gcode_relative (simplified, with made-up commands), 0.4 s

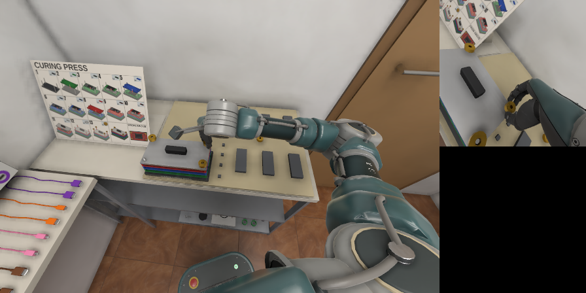R 482 -89 109, 0 1 -100, 100 1 0, 20, tips 15 30 124, 24 65 125, 6 64 124, -10 42 56, -22 42 51. Base. Head -17 53. Camera 123 -26 570, 57 -17 -80, -29 -96 0

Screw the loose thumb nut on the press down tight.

G91 G1 X0.1 Y-0.1 Z-0.2 A0.4 B-0.3 C5.8 S24.4
M100 (thumb) -2.4 -9.2 2.1
M100 (index) 1.0 7.3 1.0
M100 (middle) -0.1 6.0 1.3
M100 (ring) 1.4 -0.3 0.3
